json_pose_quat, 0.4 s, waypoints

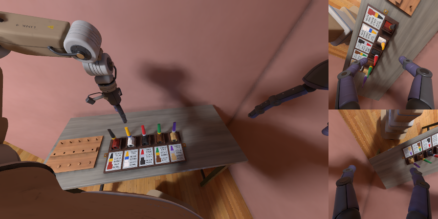R 344 -193 448, 0 0 -100, 0 100 0, 126, tips 0 -74 146, 0 74 147. L 344 338 270, 0 0 -100, 54 84 0, 74, tips 0 46 146, 0 -45 146. Base. Head 20 45. Camera 92 29 651, 66 24 -71, 34 -94 0
{"right": {"position": [0.344, -0.193, 0.448], "rotation": [0.000, 0.000, 1.000, 0.001], "gripper": 0.126, "thumb": [0.000, -0.074, 0.146], "index": [0.000, 0.074, 0.147]}, "left": {"position": [0.344, 0.338, 0.270], "rotation": [0.003, 0.281, 0.960, -0.001], "gripper": 0.074, "thumb": [0.000, 0.046, 0.146], "index": [0.000, -0.045, 0.146]}, "base": [0.000, 0.000, 0.000], "head": [0.350, 0.786]}

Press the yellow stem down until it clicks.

{"right": {"position": [0.345, -0.193, 0.448]}, "left": {"position": [0.345, 0.339, 0.276], "rotation": [-0.001, 0.282, 0.959, -0.001], "gripper": 0.075}}
